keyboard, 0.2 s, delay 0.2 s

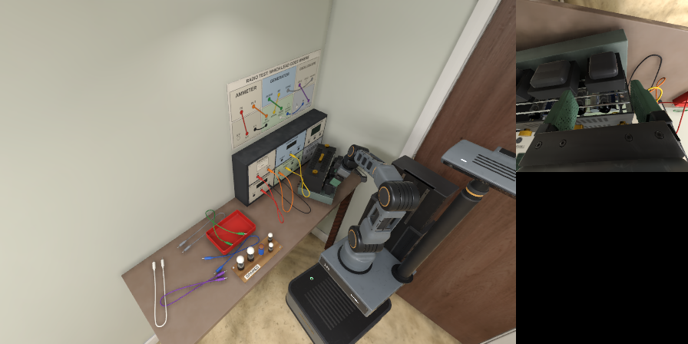R 404 879 909, -27 95 17, -44 3 -90, 80. Base. Camera 1039, 1 68 73, 100 -1 0

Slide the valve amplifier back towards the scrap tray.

> f1
